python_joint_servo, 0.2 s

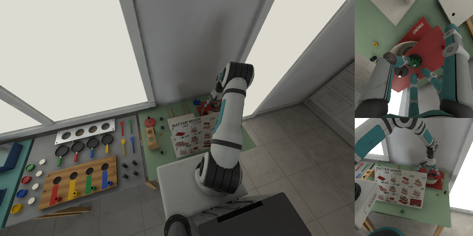R joints 32 60 75 -1 45 -23, 605 -339 961, -1 -2 -100, 99 -13 0, 36, tips 0 -26 146, 95 -31 143, 15 21 146, -15 20 146, -101 -33 139. Torso joints 860. Base. Camera 12 164 1794, 54 -16 -83, -28 -96 0
arm.servo_j([0.550, 1.042, 1.310, -0.025, 0.785, -0.399])
arm.gripper.move(0.036)
arm.move_thumb(0.000, -0.026, 0.146)
arm.move_index(0.095, -0.031, 0.143)
arm.move_middle(0.015, 0.021, 0.146)
arm.move_ring(-0.015, 0.020, 0.146)
arm.move_little(-0.101, -0.033, 0.139)
torso.move(0.860)
base.move(0.000, 0.000, 0.000)

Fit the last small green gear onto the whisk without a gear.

arm.servo_j([0.557, 0.938, 1.367, -0.024, 0.833, -0.398])
arm.gripper.move(0.044)
arm.move_thumb(0.000, -0.030, 0.146)
arm.move_index(0.106, -0.034, 0.136)
arm.move_middle(0.017, 0.024, 0.146)
arm.move_ring(-0.017, 0.024, 0.146)
arm.move_little(-0.108, -0.035, 0.133)
